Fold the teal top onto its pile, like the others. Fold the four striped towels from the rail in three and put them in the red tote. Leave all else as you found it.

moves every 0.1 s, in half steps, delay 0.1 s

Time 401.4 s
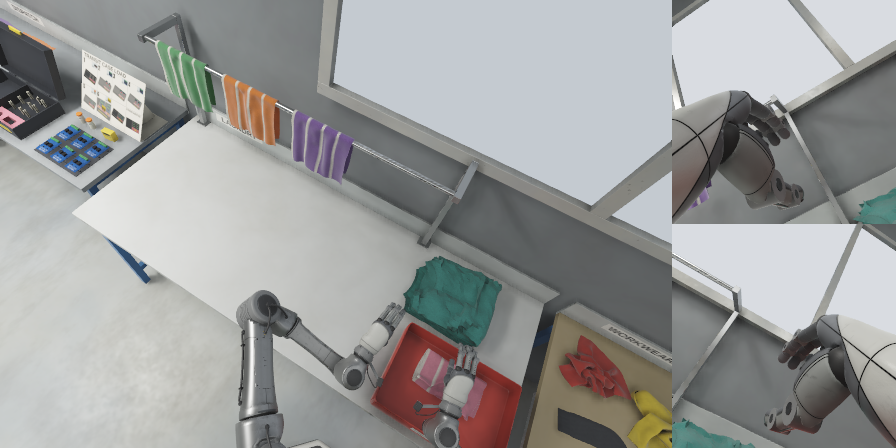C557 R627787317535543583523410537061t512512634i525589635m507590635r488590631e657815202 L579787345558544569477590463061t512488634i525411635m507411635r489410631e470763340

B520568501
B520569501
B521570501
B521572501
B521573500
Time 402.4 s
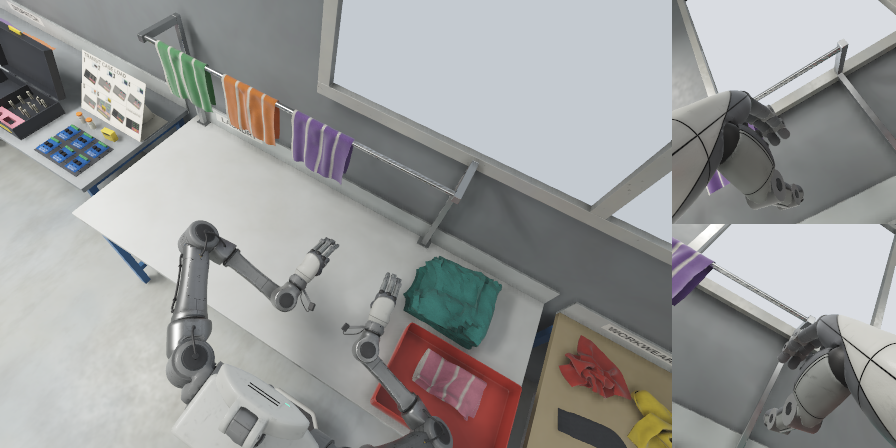C557 R573787375534543583523410537061t512512634i525589635m507590635r488590631e605815260 L526787403558544569477590462061t512488634i525411635m507411635r489410631e417762397

B519567501
B519565500
B519563500
B517560501
B516557501
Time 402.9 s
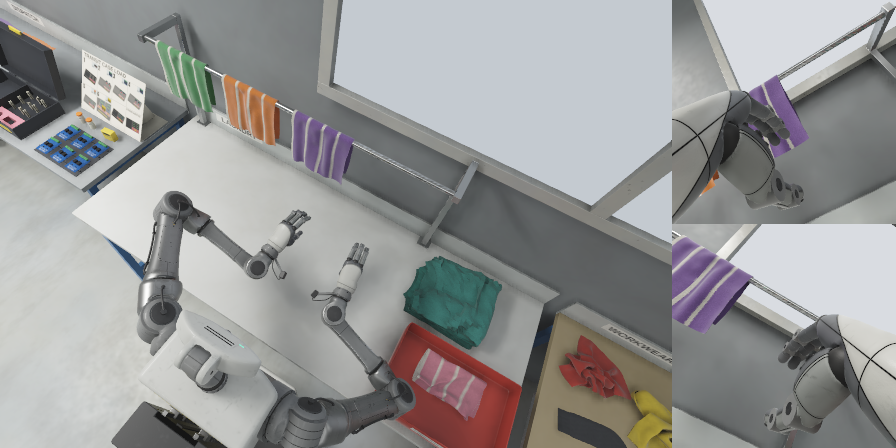C557 R548787403534543584523410537061t512512634i525589635m507590635r488590631e580815288 L501787431558544569477590462061t512488634i525411635m507411635r489410631e392762424

B515553501
B514548500
B513543500
B512539500
B510535501
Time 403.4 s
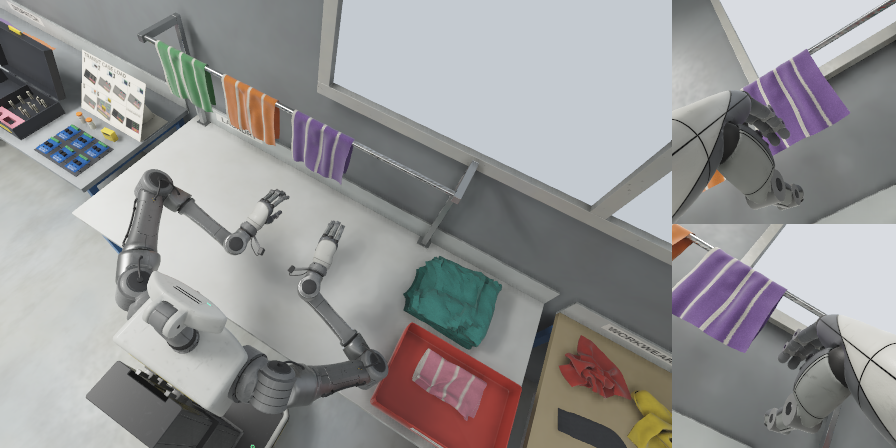C557 R528787424534543584523410537061t512512634i525589635m507590635r488590631e561815309 L481787452557544569477590462061t512488634i525411635m507411635r489410631e372762445

B509530501
B507525500
B506519500
B504513500
B502508500
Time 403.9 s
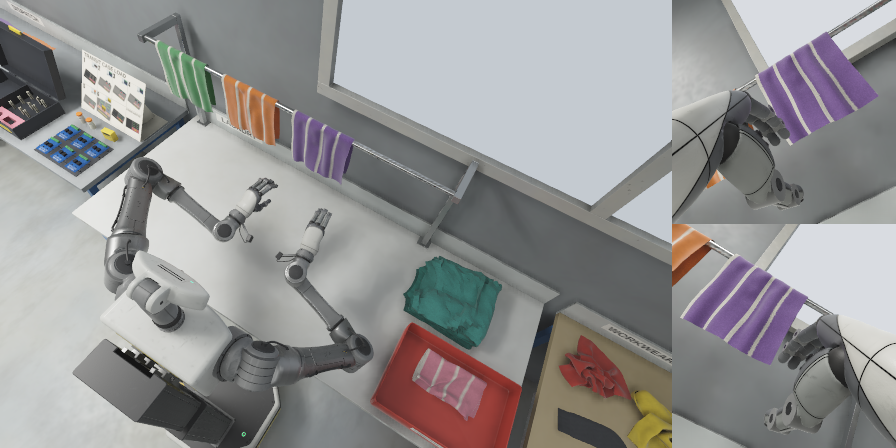C557 R517787436534543584522410537061t512512634i525589635m507590635r488590631e550815321 L470787464557544569477590462061t512488634i525411635m507411635r489410631e361763456

hold
hold
hold
hold
hold
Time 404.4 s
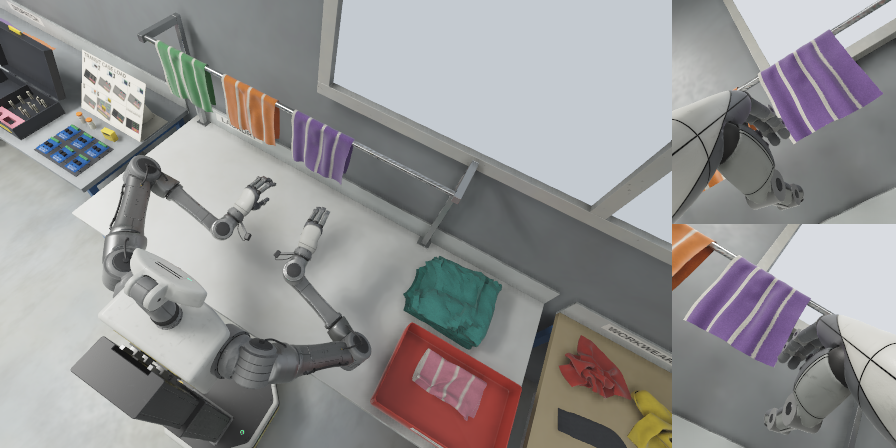C557 R516787437534543584523410537061t512512634i525589635m507590635r488590631e549815322 L469787465557544569477590462061t512488634i525411635m507411635r489410631e360762458

hold
hold
R502498508507500496500 L505498504507500496500
R506500518514500492500m499499500 L513500511516500491500
R506502526519500489500 L517504518519500489500
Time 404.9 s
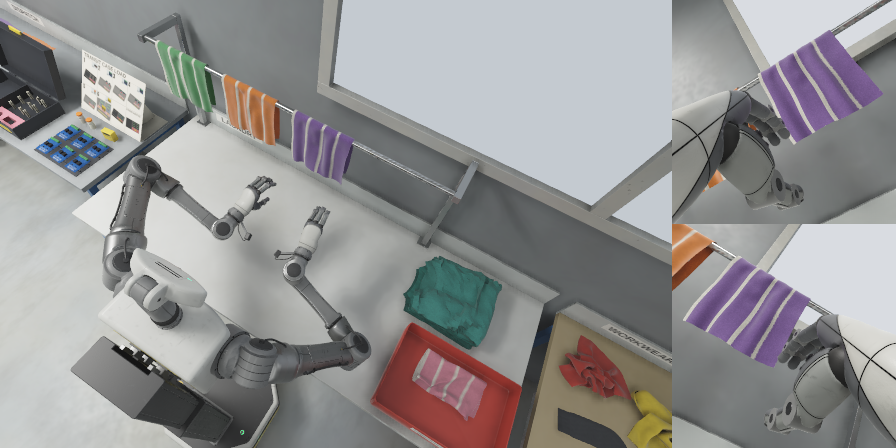C557 R517787437535541584522409535061t512512634i525589635m507590635r488590631e548816322 L469787465558542570478591464061t512488634i525411635m507411635r489410631e360763458

R507502531522500487500 L519504521522500487500
R508502533524500486500e492504514 L520502523524500486500e531520501
R508502533524498486500t500501500i500499500r500499500e495498519 L522500522526500485500i500501500r500501500e535518500
R510502533526498485500e495496524 L522500522526502485500e535520500
R512502532526500485500e496494528 L523504523524502486500e534524499
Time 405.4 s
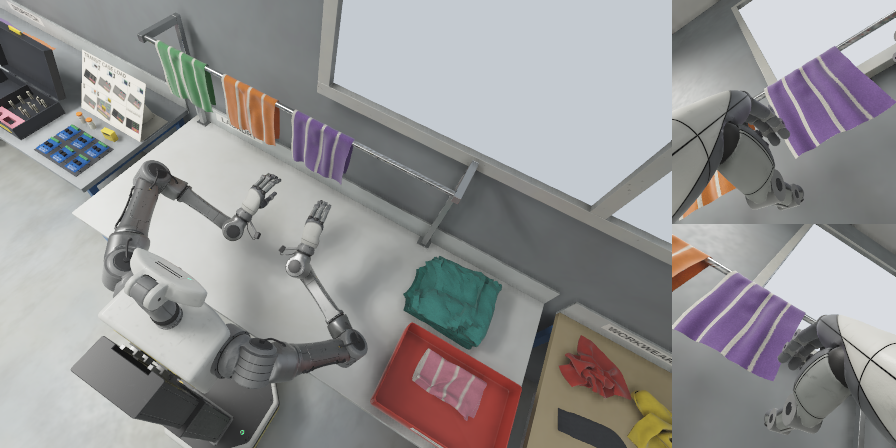C557 R519787446538519590510402517061t512512634i525589635m506589635r488590631e546818325 L475787471561519577490598484061t512488634i525411635m507411635r489410631e367769458

R512500532524500486500 L520502526524500486500t500499500e536522498
R513500530522498487500 L517502525524500486500
R515498529522498487500 L516500523522500487500
R515500526522500487500 L515500526522500487500
R515498526524500486500 L515498526524500486500
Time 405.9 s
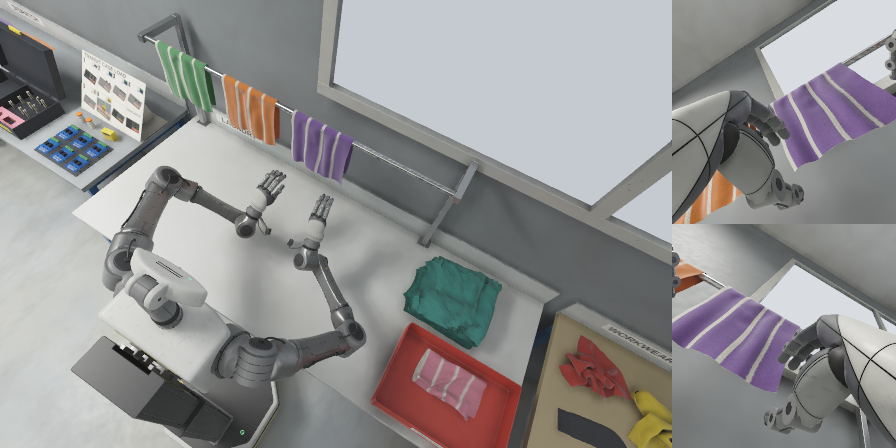C557 R523787455539493592497400494060t512513634i525589635m506589635r488590631e545815333 L481787478563493578503600506060t512487634i525411635m507411635r489411631e376775457

R515496526524500486500 L515498526524500486500
R516494528524500486500 L515494526524500486500
R515494526524500486500 L515492526524500486500
R514494524521500488500 L514492524522500487500e540534486
R514492524517500490500 L514492524519500489500
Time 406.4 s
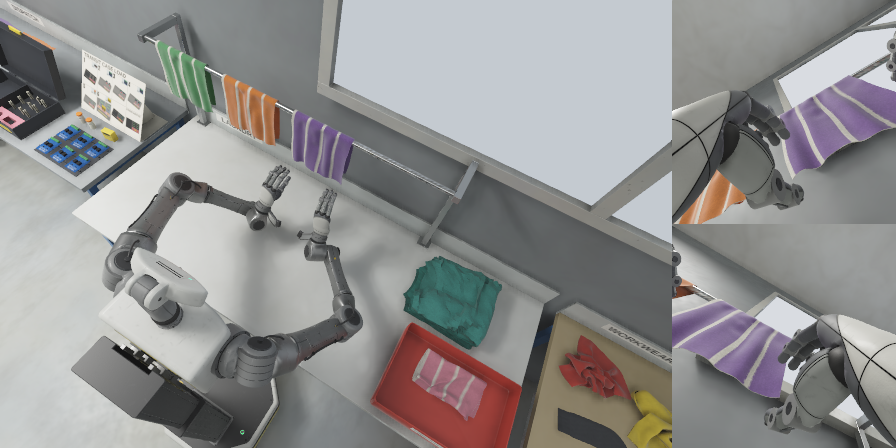C557 R527785462536467587483406471060t512513634i525589635m506589635r488590631e541811345 L485785486560468573517594528060t512487634i525411635m507411635r489411631e386780455

R514488524514500492500 L513492522514498492500
R513486522510500494500r500499500 L513486522509498495500t500499500i500501500m500501500
R513484522t500505500i500497500m500499500 L513484522505500497500
R514480524502502499500t500501500i500499500r500499500 L513480522i500501500m500502500r500501500
R514476524t500505500i500497500m500498500r500499500 L513476522502500499500t500495500i500503500
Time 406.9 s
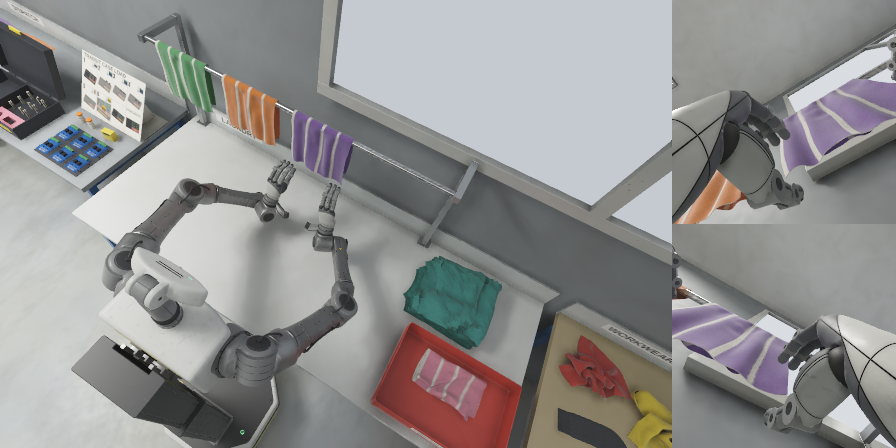C557 R531782469533454583477411460059t513514634i525588635m506589635r488589631e537806356 L489782493557455568523589539059t512487634i525412635m507411635r489411631e394785452

R512474521502500499500t500499500i500499500r500499500 L513474522t500499500i500501500r500501500
R512476516r500499500 L510476517t500496500i500502500m500501500r500501500
R507480512t500499500i500501500 L507480512t500501500i500499500
R503488505 L502488503
Li500499500
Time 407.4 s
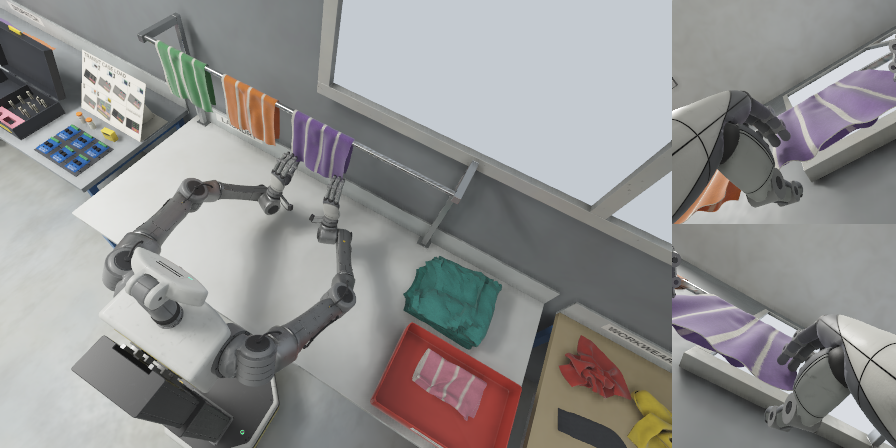C557 R535777475533453582476412459055t513515634i525586635m506587635r488588631e535802361 L492777498557454568524588540054t513483634i525414635m507413635r489412631e397783452

hold
L499498498
R498496497t500502500i500498500m500498500r500498500 Lt500498500i500502500m500502500r500502500
R498492497t500504500m500499500r500497500 L499494498t500496500m500501500r500503500
R499490498t501514498i499492499m500496499r500495500 L500490500502498499500t501486498i500507499m500504499r500505500
R499488498t500502500i500498500m500497500r500498500 L500488500t500498500i500502500m500503500r500502500
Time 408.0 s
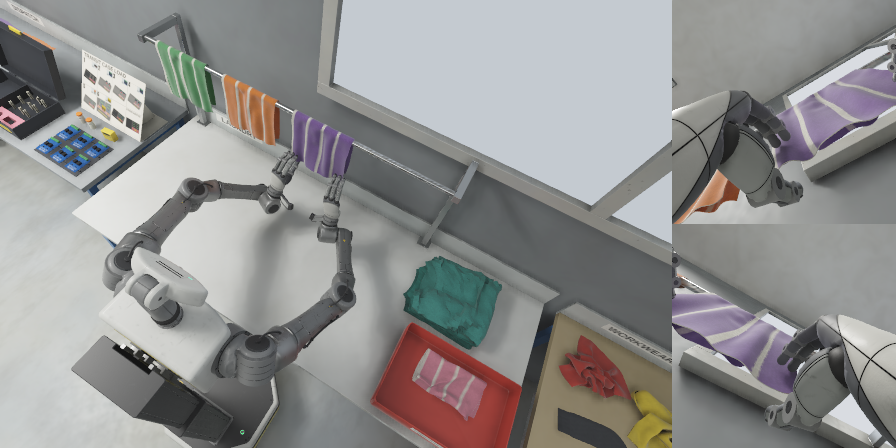C557 R535776475533454582476412460053t513517634i525585635m506586635r488586631e535802361 L493776499557454568524588540052t513483634i525414635m507414635r489414631e397782452

R499488498t500503500i500498500r500496500 L500488500t500499500i500504500m500505500r500504500
R499488498t501514497i500491499m500494499r500494500 L499488498t500502501i500503501m500504501r500504500
R499490498t500501500i500497500m501498500r500497500 L499490498t500491499i500505500m500501500r500505500
R499494498t500499500i500497500m501496500r500496500 Lt500500501i500501500m500501500r500501500
R499496498t499503500i500497500r500496500 L499494498t500499500i500502500m500503500r500503500
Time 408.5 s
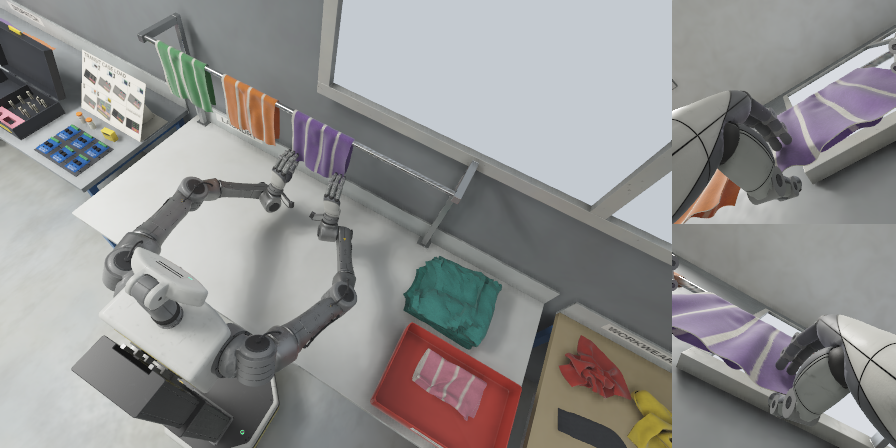C557 R535774476533453582476412459031t515531632i524576635m506580635r489579631e536801362 L493774499556453568524588541040t514477634i525421636m507420635r489420631e398781453

Rt502522494i499487497m500494498r500495500 Lt500492498i500506499m500504499r500504500
Rt504537486i498480494m499490497 Lt500498500i500501500m500501500r500501500
Rt503533486i498481494m499488497r500496500 Lt500499500i500502500m500503500r500502500
Rt500514495i499490498m500492499r500495500 Lt500494499i500504500m500502500r500504500
Rt498503500i500494499m500497500r500494500 Lt502478494i499513497m500507498r500506500
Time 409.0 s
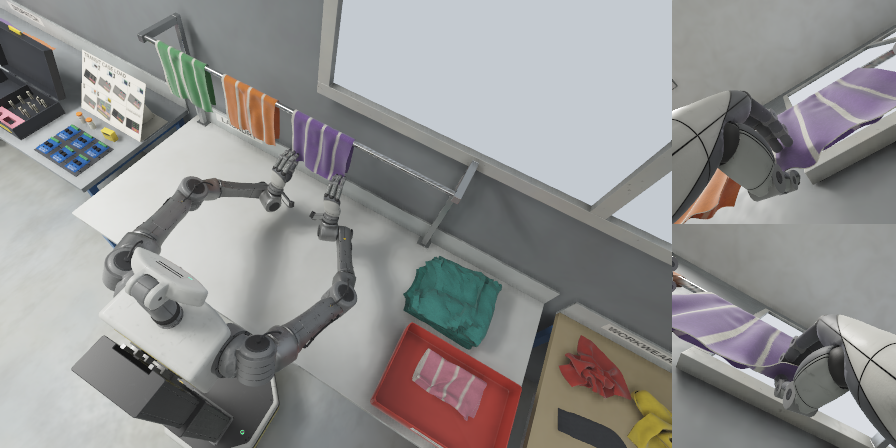C557 R535773476533453582476412459000t519552626i523564632m506570632r489574631e536801362 L493774499556453568524588541033t515472634i525424635m507423635r489423631e398781453

Rt498497503i501496500m500500501r500495500 Lt503470489i498517495m500509497r500505500
Rt498495503i501497500r500496500 Lt502478492i499513496m500508498r500504500
Rt497492504i500499500m500501501r500499500 Lt499493498i500505499r500504500
Rt497486504i500505501m500502501r500503500 Lt498502502i500502500m500501501r500504500
Rt497483504i501509502m500504502r500506500 Lt498505503i500501501r500504500
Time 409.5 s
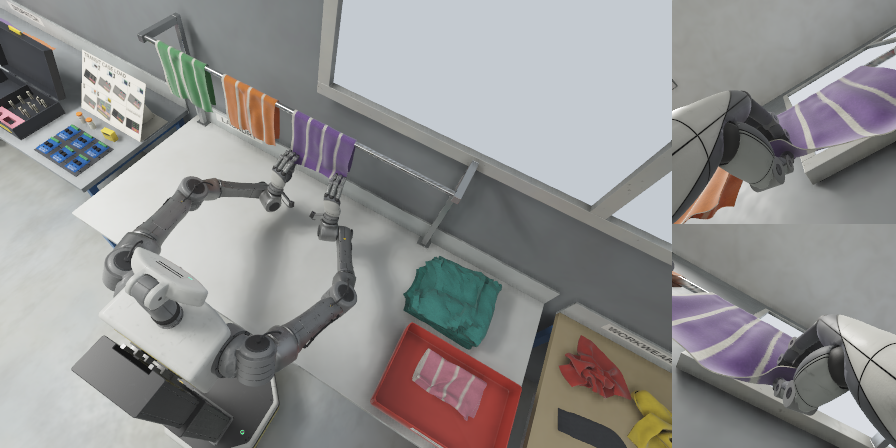C557 R535773476533453582476412460003t518547630i524563634m506568634r489566631e536801362 L493774499556453568524588541000t519450628i524437633m507433632r489431631e398781453

Lt498507504i500500501m500499502r500504500
Lt498507503
Lt498506502m500500501r500503500
Rt500499500 Lt499504501
Rt500501500i500498500m500498500r500498500 Lt499503501i500499501
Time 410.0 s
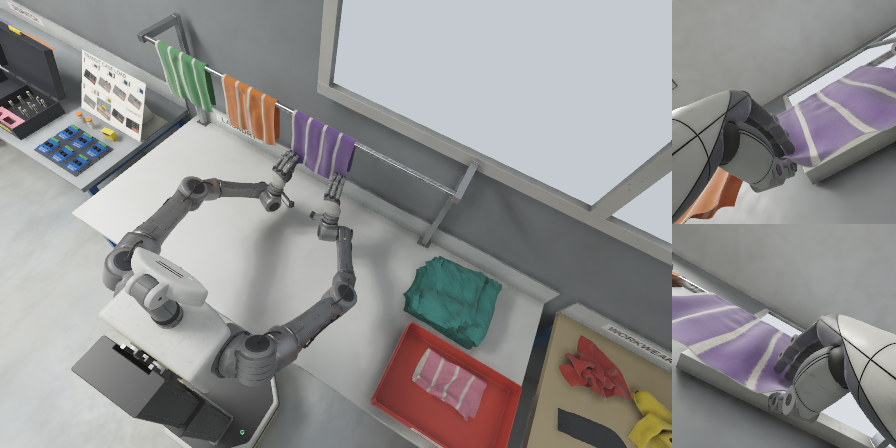C557 R535773476533453582476412460026t515530634i525571635m506572636r489572631e536801362 L493774499556453568524588541008t517459632i524436634m507432635r489436631e398781453

Lt499503501i501498501r500499500
Rt501506499i499497499m500498499r500497500 Lt499506501i501496501m500498500r500495500
Rt501512497i499495498m500497498r500495500 Lt499507501i501495501r500492500
Rt501512497i499494499m500497499r500495500 Li500496500m500498500
Rt500506499i500497500
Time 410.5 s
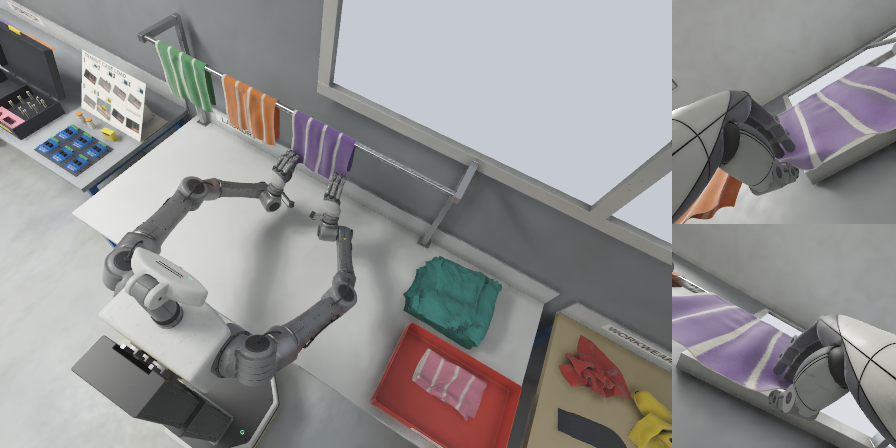C557 R535773476533453582476412460017t516535633i524568634m506569635r489569631e536801362 L493774499556453568524588541017t516466634i525432635m507431635r489433631e398781453

Rt500504499i500498500r500498500 Lt500499500i500501500m500501501r500501500
Rt500511496i499493498m500496499r500498500 Lt501494499i500503500m500501500r500505500
Rt500510497m500496499r500498500 Lt501487496i499507498m500503499r500506500
Rt499503499i500497499r500498500 Lt502480494i499511497m500505498r500505500
Rt499502500r500498500 Lt501482494i499510497
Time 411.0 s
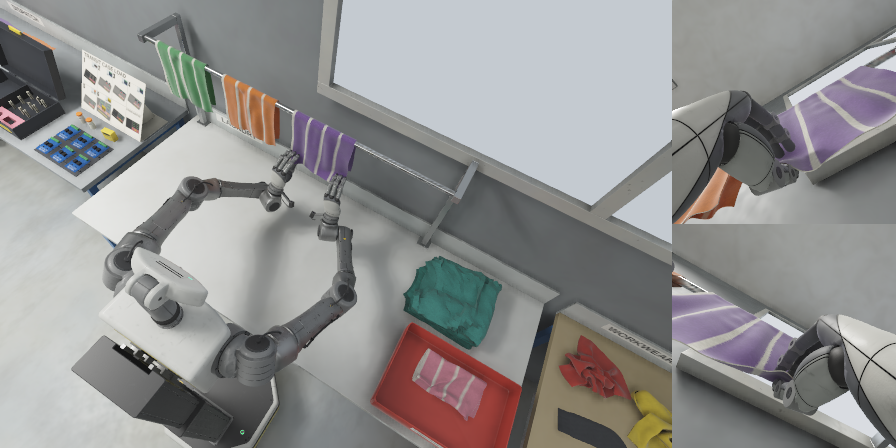C557 R535773476533453582476412460000t518547630i524562634m506565634r489564631e536801362 L493774499556453568524588541013t517462633i525434635m507432635r489434632e398781453

Rt500506498i500495499m500497500r500498500 Lt502477490i498513495m499507497
Rt500510496i499493498m500496499 Lt502475487i497517493m499508497r500502500
Rt502522489i498485494m500492497r500498500 Lt503474485i497518492m500508497r500502500
Rt503528485i497482492m500491496 Lt503474485i498520491r500503500
Rt503529483i497481491m500491496 Lt503474485i498522491m500505499
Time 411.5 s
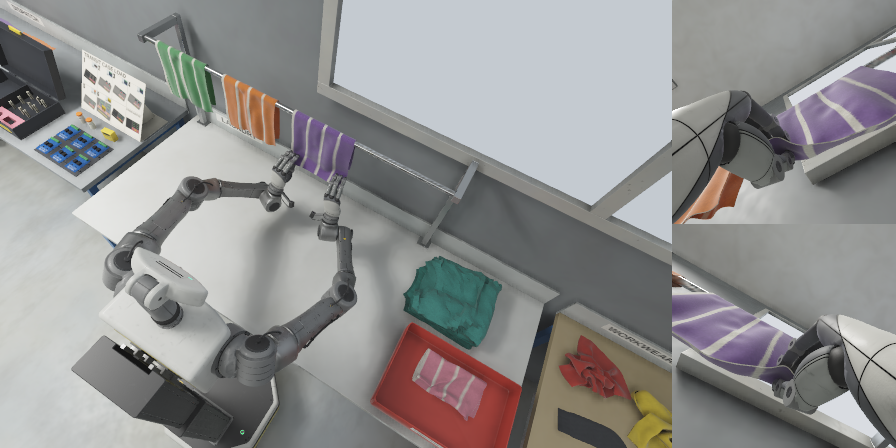C557 R535773476533453582476412460000t518547631i524561634m506563634r489561631e536801362 L493774499556453568524588541000t519449630i523437634m506441632r489438632e398781453

Rt503530483i498480491m499490496r500499500 Lt503474485m500505498r500502500
Rt503529483i500479491r500499500 Lt503474485i497523490m499506498r500502500
Rt503529483 Lt503474485i502525489m500505498
Rt503528484m500489495r500498500 Lt503475485r500502500
Rt503526485i490484493r500498500 Lt502476486m500507498
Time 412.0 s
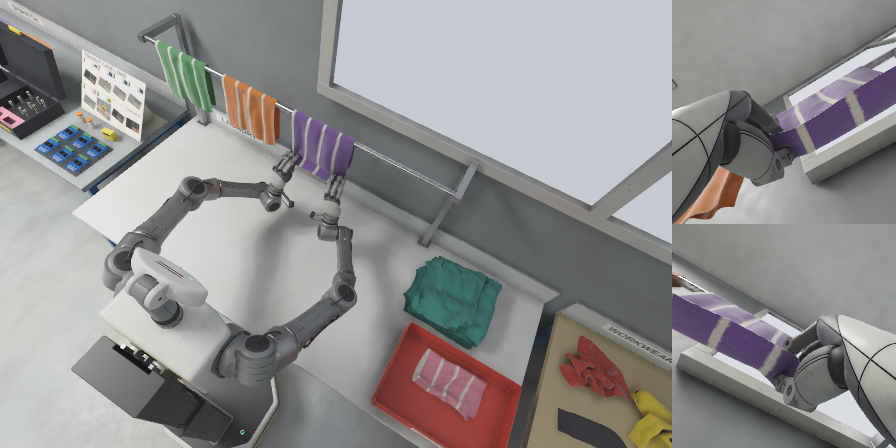C557 R535773476533453582476412460000t519552629i531557633m506561634r489560631e536801362 L493774499556453568524588541000t520445628i525436635m506442632r489441632e398781453

Rt503526485m500489496r500498500 Lt502476486
Rt503526485i492481492 Lt502476486i497526489m500507497
Rt502525485i496475488r500499500 Lt502476485r500501500
Rt502525485i499472487m500492496r500498500 Lt502475485
Rt502525485 Lt503475485i496527488m500507497r500501500
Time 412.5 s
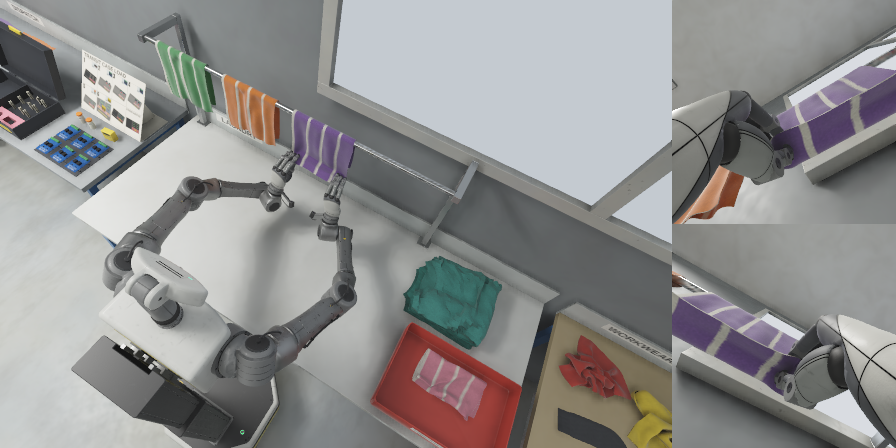C557 R535773476533453582476412460000t520555629i521565636m505557633r489557631e536801362 L493774499556453568524588541000t520445629i524436636m506443633r489442632e398781453

Rt502524485 Lt503475485
Rt502524485 Lt503475484m500508496r500501500
Rt502524485 L495496496t503474485
Rt502524485 Lt503474485r500501500
Rt502524485 Lt503474484
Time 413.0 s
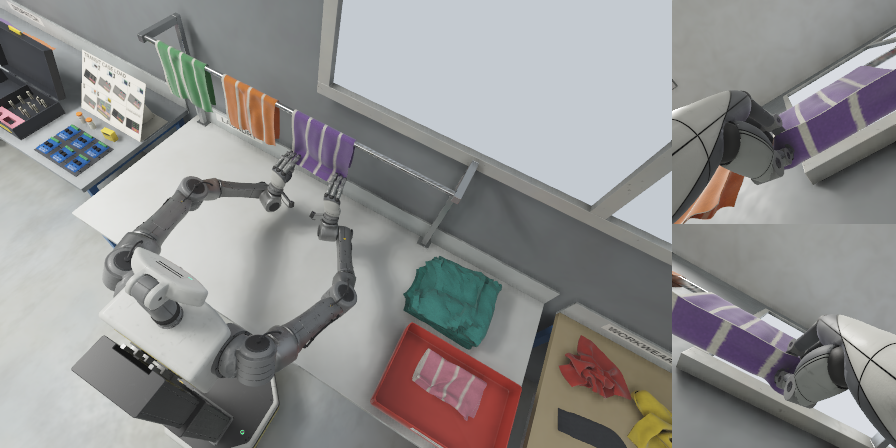C557 R535773476533453582476412460000t520556629i525564636m505557633r489555631e536801362 L493774499556453568524588541000t520445629i528437636m507442634r489444632e397781453

Rt502524485 Lt503474484m499510495r500501500
Rt502524485 Lt503474484
Rt502524485 Lt503474484
Rt502524485 Lt503474484
Rt502524485 Lt503474484 B497500500
Rt502524485 Lt503475484 B487500500
Rt502524485 Lt503475484 B473500500
Rt502524485 L494492490t503475484 B459500500
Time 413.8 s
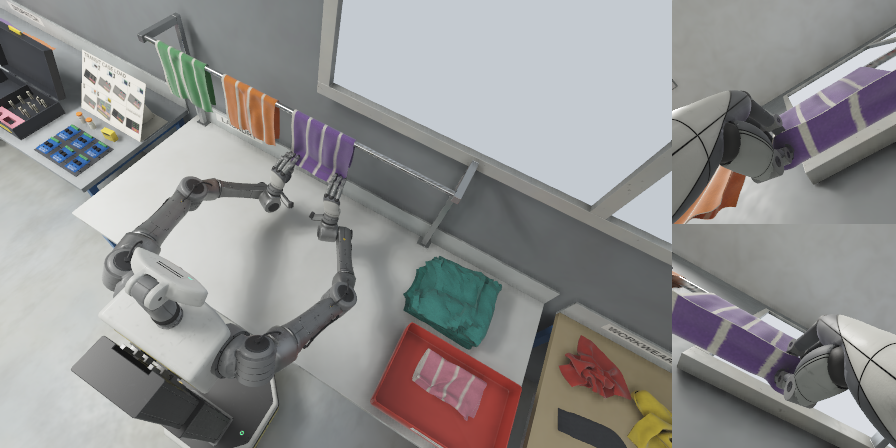C557 R534774475533454582476412460000t520556629i525564636m505557633r489555631e535801360 L492774498556454568524588541000t520444629i528437636m506442634r489445632e396781451

Rt502524485 Lt503474484 B448500500
Rt502524485 Lt503474484 B441500500
Rt502524485 Lt503475484 B438500500
R501500502t502524485 Lt503475484 B440500500
Rt502524485 Lt503475484 B444500500
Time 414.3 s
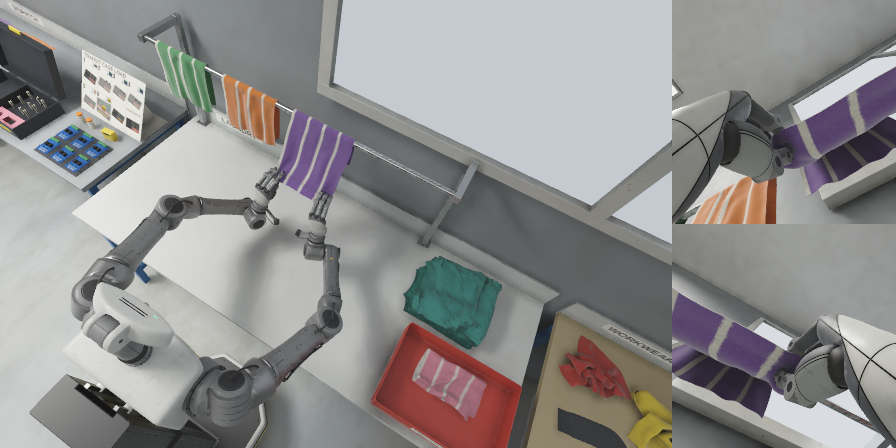C557 R519773450533453582476412459000t520556629i525564636m505557633r489555631e521801336 L477773474556453568524588541000t520444629i528437636m506442634r489445632e382781428

Rt502524485 Lt503475484 B452500500
Rt502524485 Lt503475484 B464500500
Rt502524485 Lt503475484 B478500500
Rt502524485 Lt503475484
Rt502524485 Lt503475484
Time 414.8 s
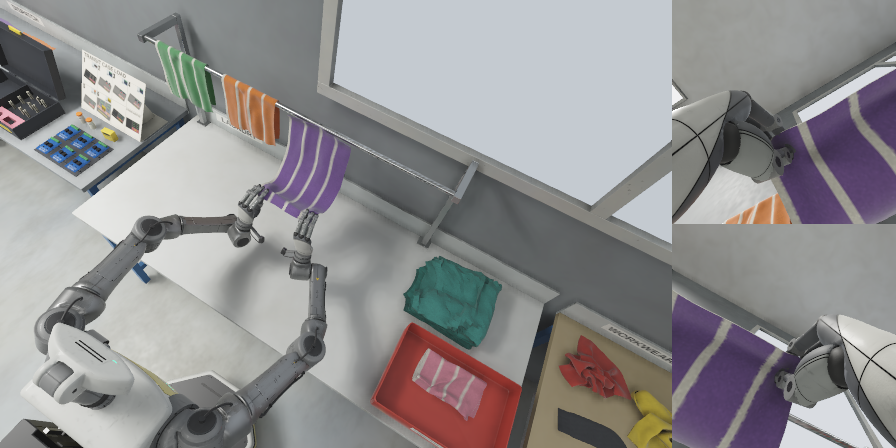C557 R508773431533453582476412459000t520556629i525564636m505557633r489555631e509800318 L466773454556453568524588541000t520444629i528437636m506442634r489445632e371781408

Rt502524485 Lt503475484
Rt502524485 Lt503475484
Rt502524485 Lt503475484
Rt502524485 Lt503475484
Rt502524485 Lt503475484
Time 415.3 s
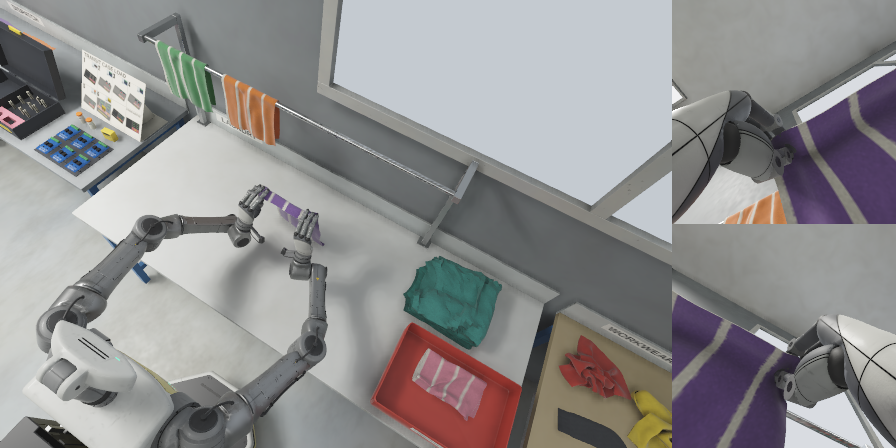C557 R508773431533453582476412460000t520556629i525564636m505557633r489555631e509801317 L466774455556453568524588541000t520444629i528437636m506442634r489445632e370781408

Rt502524485 Lt503475484
Rt502524485 Lt503475484
Rt502524485 Lt503475484
Rt502524485 Lt503475484
Rt502524485 Lt503475484
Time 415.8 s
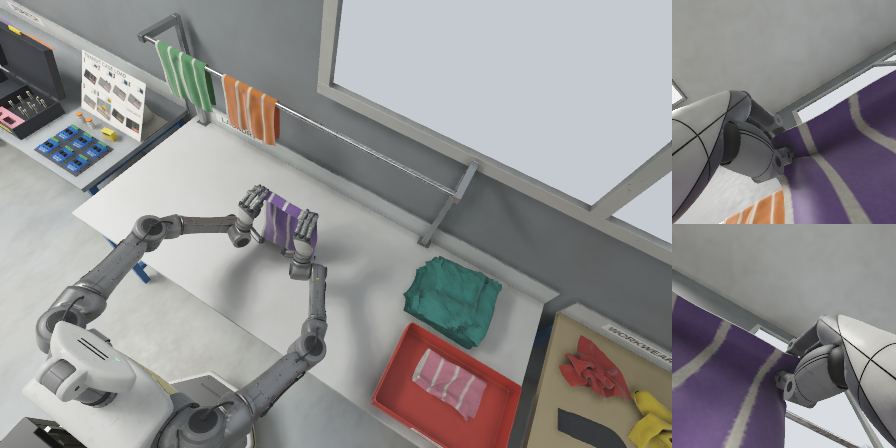C557 R508773431533453582476412460000t520556629i525564636m505557633r489555631e509801317 L466774455556453568524588541000t520444629i528437636m506442634r489445632e371781408

R495490491498500501500t502524485 L495490491498500501500t503475484
R488476479495500503500t502524485 L489476481495500503500t503475484
R482460466491500505500t502524485 L482460469491500505500t503475484
R477450458490500506500t502524485 L477450460490502506500t503475484
R473448454488500507500t502524485 L475446457488502507500t503475484
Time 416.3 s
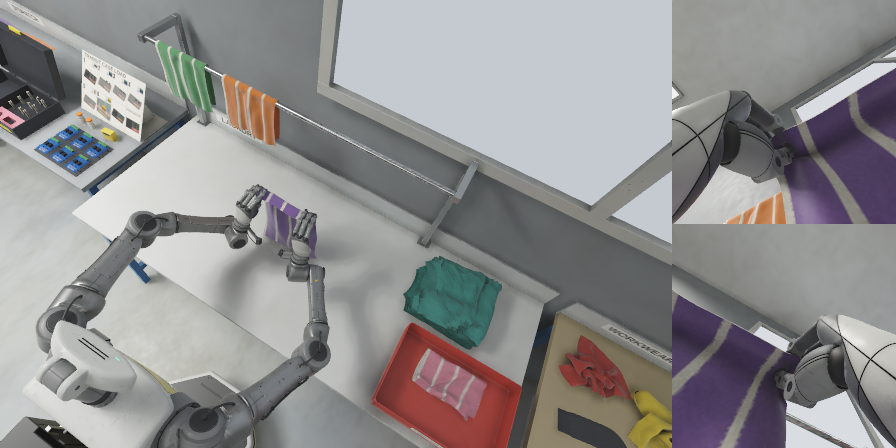C557 R506769428534457584478410463000t520556629i525564636m505557633r489555631e514801312 L464770452557457570522590537000t520444629i528437636m506442634r489445632e365777411

R473446454488498507500t502524485 L475444457486500508500t503475484
R473446454488498507500t502524485 L475444457486500508500t503475484e455454510
R472446452486500508500t502524485 L474446455486502508500t503475484
R473450451486500508500t502524485 L474450455488502507500t503475484
R472454452488500507500t502524485 L474454455488500507500t503475484
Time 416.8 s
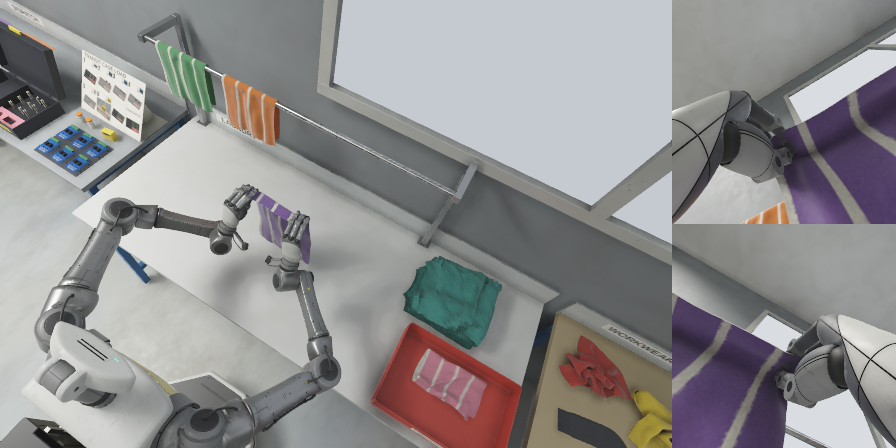C557 R499756417537472589485404476000t520556628i525564636m505557633r489555631e521802300 L458756441560472575514596525000t520444629i528437636m506442634r489445632e350764414

R473462454488500507500t502524485 L474460455486500508500t503475484e468472500
R473466454486500508500t502524485e499504491 L474466455486502508500t503475484e468472500
R472468449486500508500t502524485 L472468452486502508500t503475485e469476499
R471470447486500508500t502524485e500504493 L471470450485500509500t503475485e471478498
R469470448486500511500t502524485e499508494 L469470448485500509500t503475485e475476496
